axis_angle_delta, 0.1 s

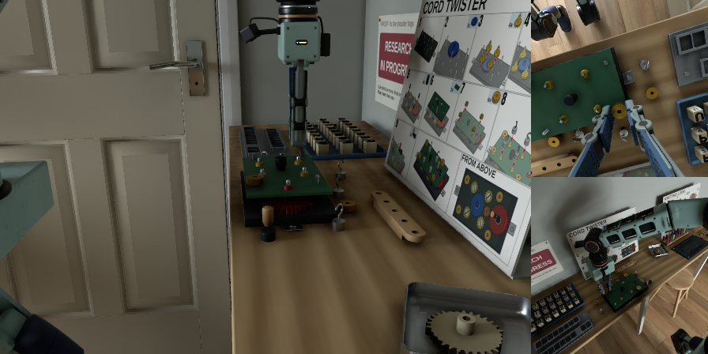R 516 191 85, -1 1 -100, 3 100 1, 22. Base. Camera 401 -610 261, 7 95 -30, 100 -8 -2

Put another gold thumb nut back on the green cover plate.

position: 0.1 0.0 -0.4; rotation: -0.91 -0.20 -0.36 0.1; gripper: 0.0
